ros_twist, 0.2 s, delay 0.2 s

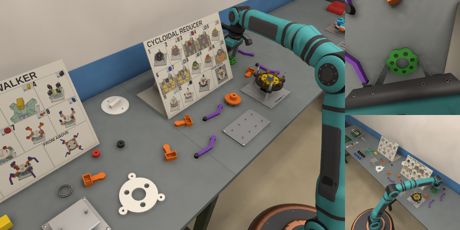R 890 -54 13, 0 0 -100, -42 91 0, 77. Base. Camera -38 772 741, 63 -36 -69, -43 -90 7

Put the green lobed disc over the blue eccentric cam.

twist: {linear: {x: -0.028, y: -0.013, z: 0.156}, angular: {x: 0.00, y: 0.00, z: 0.00}}
gripper: {position: 0.067}
cmd_vel: {linear: {x: 0.000, y: 0.000}, angular: {z: 0.00}}
